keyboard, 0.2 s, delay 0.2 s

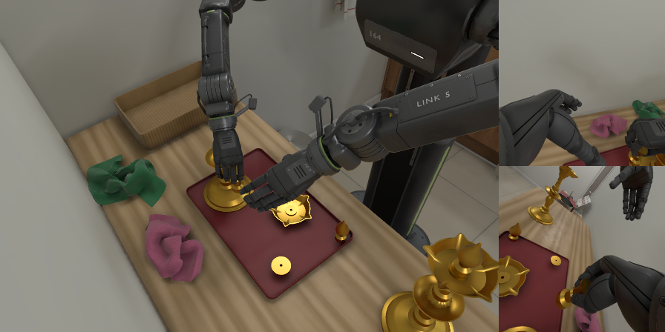R -83 656 558, -3 100 -4, 20 -4 -98, 10, tips 13 28 104, 18 51 105, 2 50 106, -10 44 102, -23 46 92. L -11 518 427, -42 77 48, 75 0 66, 81, tips 13 10 103, 18 -89 104, 3 -89 105, -11 -90 102, -24 -88 86. Base. Camera 1696, -6 75 66, 100 8 0

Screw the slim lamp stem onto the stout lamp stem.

R> a11 r15 w25 k1 q8 x10
